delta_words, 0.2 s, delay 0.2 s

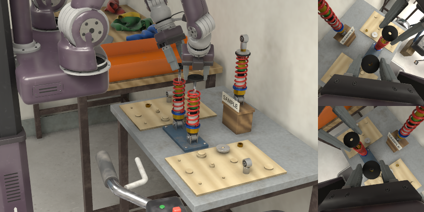R 124 591 1490, 0 86 50, 100 0 -1, 51. L 80 591 1585, 38 86 -33, -66 1 -75, 51. Base. Camera 840, 1 43 90, 100 -1 0

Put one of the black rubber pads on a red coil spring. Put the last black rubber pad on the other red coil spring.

R left 1 down 13 away 1 tipaway 0 close 10 L right 1 down 14 near 1 tipaway 0 close 10 B500500500
